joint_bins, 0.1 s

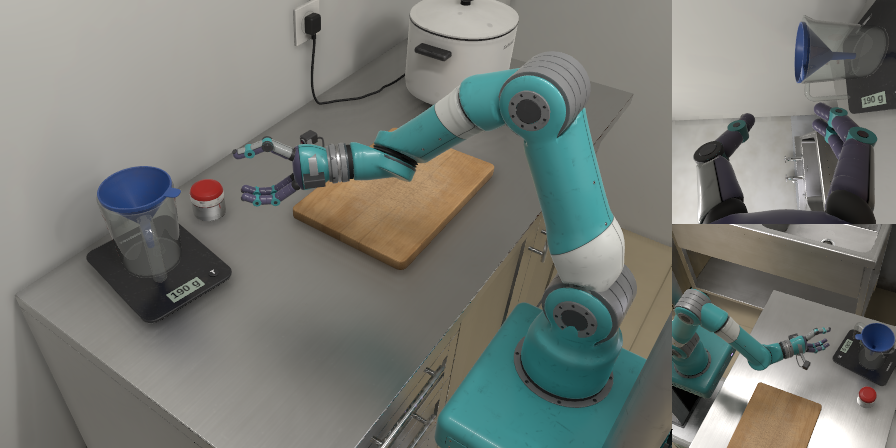R joints 0 18 119 -36 -68 -131, 552 153 1125, 73 68 -6, -2 -7 -100, 60, tips 0 -38 122, 10 36 123, -10 36 123. Torso joints 528. Camera -21 695 1694, 45 -61 -65, -80 -60 0

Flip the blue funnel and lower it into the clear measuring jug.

done
